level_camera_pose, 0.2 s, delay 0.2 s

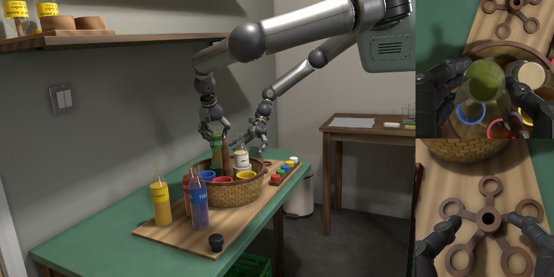R 161 474 1453, -39 68 -62, -84 1 54, 58, tips 0 -39 145, 23 103 129, 0 37 147, -23 102 130. L 4 328 1253, 11 90 42, 95 3 -30, 47, tips 0 32 144, 23 -24 146, 0 -33 147, -23 -25 147. Camera 564, -2 26 96, 100 9 0
R540619613461568438416501554058t500500500i500500500m500500500r500500500 L501582563511590542595503470047t500500500i500500500m500500500r500500500

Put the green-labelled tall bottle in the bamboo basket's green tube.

Ri500500501r500502499 L501588563511590542595503470032t500469488i500518494m500520495r500521492
